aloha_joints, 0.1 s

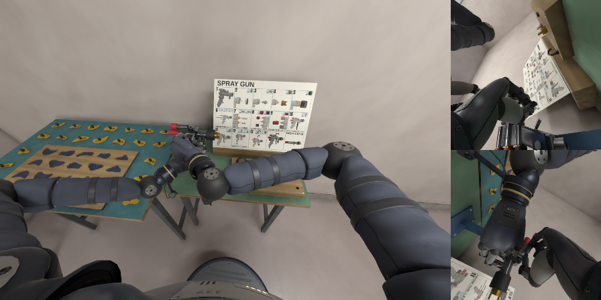R joints 76 6 -96 116 -8 -73 7, 482 168 1043, 98 2 -20, -2 100 4, 1, tips 18 34 106, 18 56 108, 7 45 62, -10 43 56, -22 42 51. L joints 56 66 -99 120 -86 -41 65, 526 166 964, 100 -4 1, 4 97 -23, 1, tips 19 -38 124, 22 -54 125, 8 -54 125, -10 -43 56, -22 -42 51. Torso joints 683. Base. Camera 131 10 1393, 67 8 -74, 12 -99 0
[0.984, 1.149, -1.720, 2.097, -1.496, -0.717, 1.140, 0.01, 0.019, -0.038, 0.124, 0.022, -0.054, 0.125, 0.008, -0.054, 0.125, -0.010, -0.043, 0.056, -0.022, -0.042, 0.051, 1.325, 0.098, -1.680, 2.029, -0.141, -1.270, 0.115, 0.01, 0.018, 0.034, 0.106, 0.018, 0.056, 0.108, 0.007, 0.045, 0.062, -0.010, 0.043, 0.056, -0.022, 0.042, 0.051, 0.683, 0.000, 0.000, 0.000]

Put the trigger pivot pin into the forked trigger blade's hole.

[0.987, 1.152, -1.716, 2.104, -1.493, -0.719, 1.138, 0.00, 0.018, -0.065, 0.112, 0.021, -0.042, 0.120, 0.005, -0.042, 0.119, -0.010, -0.043, 0.056, -0.021, -0.041, 0.051, 1.325, 0.112, -1.684, 2.037, -0.152, -1.257, 0.116, 0.00, 0.018, 0.039, 0.104, 0.020, 0.050, 0.105, 0.007, 0.045, 0.062, -0.010, 0.043, 0.056, -0.021, 0.041, 0.051, 0.684, 0.000, 0.000, 0.000]
